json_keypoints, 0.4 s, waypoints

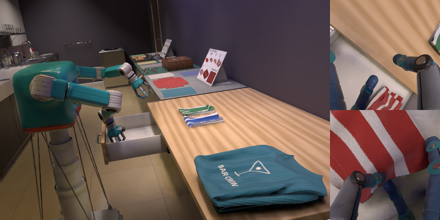R 316 76 676, 26 1 -97, -97 -1 -26, 0, tips 0 -8 121, 75 0 122, 0 5 119, -75 0 122. L 526 298 908, 53 -1 -85, 85 1 53, 36, tips 0 25 123, 96 0 109, 0 -24 123, -95 0 110. Base. Camera 369 -1601 1357, 13 95 -29, 98 -17 -11
{"right": {"points": [284.3, 74.0, 791.5, 325.2, 75.7, 678.2, 305.9, 75.5, 673.0], "thumb": [0.0, -8.3, 121.5], "index": [75.5, 0.0, 121.9], "middle": [0.0, 4.7, 118.6], "ring": [-75.4, 0.0, 122.0]}, "left": {"points": [462.1, 298.8, 1009.5, 549.4, 298.3, 922.6, 502.4, 297.7, 893.1], "thumb": [0.0, 24.6, 123.2], "index": [96.3, 0.0, 108.5], "middle": [0.0, -24.3, 123.2], "ring": [-95.0, 0.0, 109.7]}, "base": [0.0, 0.0, 0.000]}

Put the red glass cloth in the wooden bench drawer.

{"right": {"points": [284.0, 73.3, 788.0, 330.5, 75.0, 676.9, 311.5, 74.8, 670.8], "thumb": [0.0, 16.3, 100.9], "index": [75.4, 0.0, 122.0], "middle": [0.0, -24.4, 91.6], "ring": [-75.3, 0.0, 122.1]}, "left": {"points": [462.1, 298.7, 1009.2, 549.2, 298.2, 922.3, 502.6, 297.6, 893.0], "index": [95.9, 0.0, 109.0], "middle": [0.0, -24.4, 123.1], "ring": [-96.6, 0.0, 108.1]}, "base": [0.5, 0.0, 0.000]}
